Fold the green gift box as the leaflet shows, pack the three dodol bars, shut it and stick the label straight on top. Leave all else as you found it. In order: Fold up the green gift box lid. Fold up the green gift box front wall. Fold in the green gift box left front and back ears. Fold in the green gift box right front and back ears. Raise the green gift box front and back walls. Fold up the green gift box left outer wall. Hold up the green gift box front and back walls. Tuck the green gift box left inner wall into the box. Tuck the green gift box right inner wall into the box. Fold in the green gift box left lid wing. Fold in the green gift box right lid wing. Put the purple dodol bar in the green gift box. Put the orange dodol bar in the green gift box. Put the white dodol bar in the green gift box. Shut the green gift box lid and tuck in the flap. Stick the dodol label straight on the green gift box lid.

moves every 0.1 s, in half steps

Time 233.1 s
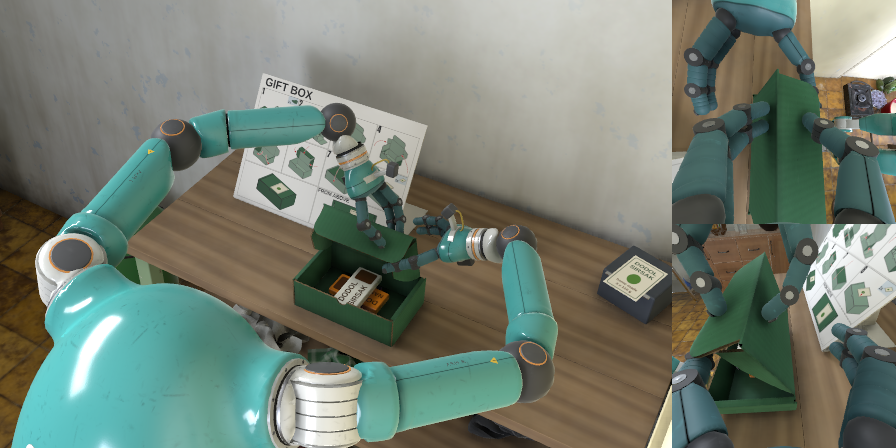C539 R536769567422541548553500585126t500411637i512563647m488563648e572743464 L525761562541581457446484418036t500529645i512477646m488475647e428714571

Rt500503502i500506499 L502508504502498500500t500497499i500499500
Rt500508505 Lt500498500m500500499
Rt500510506 Lt500499500
R497500492497504494500t500510506 L502506502
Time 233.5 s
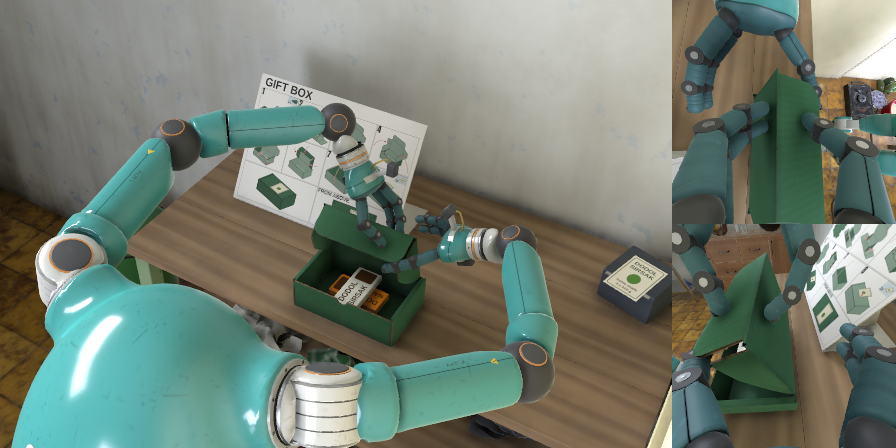C539 R536769566422541548553500585126t500416640i512569647m488568647e572743464 L525761562541581457446484417036t500529645i512476646m488475646e428714571

R494500481491506489500t500510505 Lt500498500m500501500
R500500478493504491500t500509504 Lt500497500i500501500m500502500
R512500483t500507503 Lt500496500
R522500486t500502502
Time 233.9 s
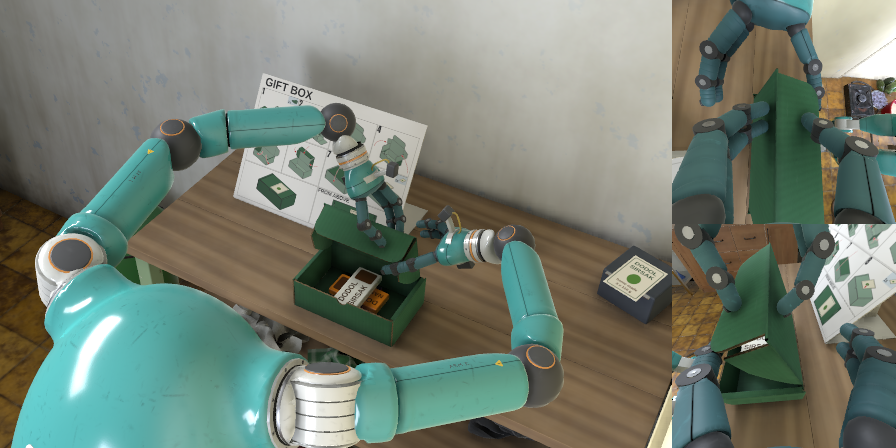C539 R537769563426546549555500584125t500427645i512569647m488568647e574740459 L525761562541581458446484417035t500528645i512476646m488475646e428714571

R526500487t500499501 Lt500498500m500501500
R532500487t500499500 Lt500499500i500499500
R535500492t500502499 Lt500500499
R539500496t500504499 Lt500501500i500498500m500500501
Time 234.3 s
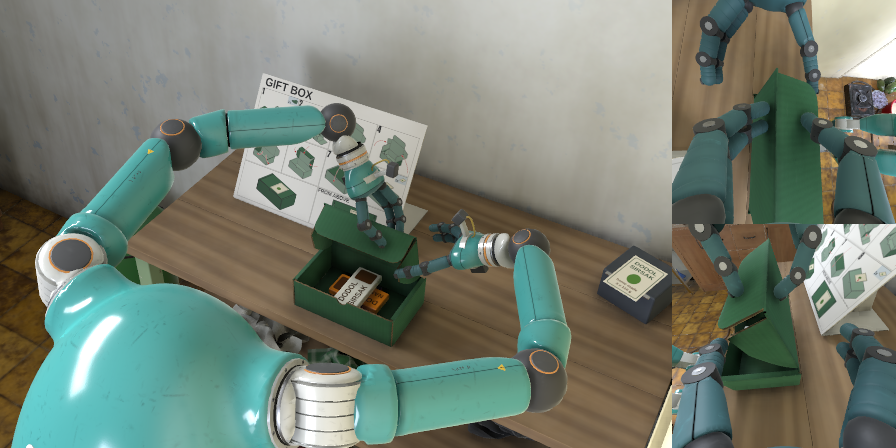C539 R543769560426547549555500584125t500427646i512569647m488568647e575740457 L525761562541581458446484417035t500528645i512476646m488475646e428714571

R540504498
R521522492499496506500 Lt500499500m500501500
R498546486496490514500e490528513 Li500501500
R486560482496486520500 Li500501500
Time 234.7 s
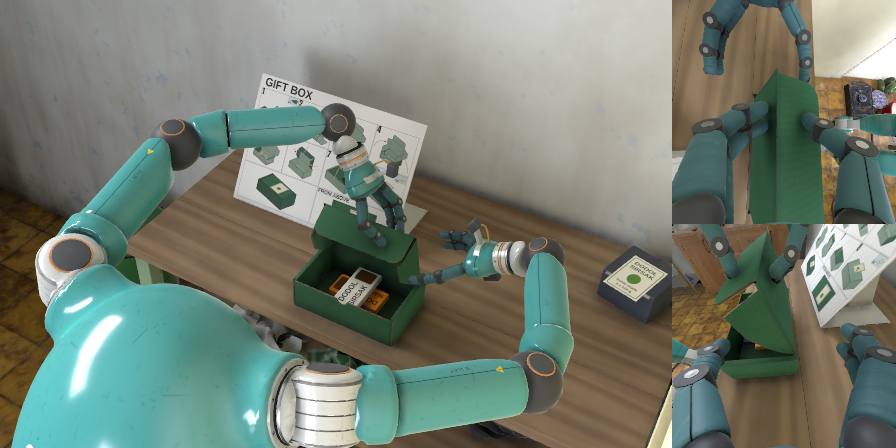C539 R547774558422543545552504585122t500430645i512569647m488569647e574743459 L525761562541581458446484417036t500528645i512475646m488475647e428714571

R482558484498484520500e477554522 Lt500498500
R482558482496486518500e473556521
R482558482496486518500e471552523
R484550482498488516500e473548523 Lt500499500
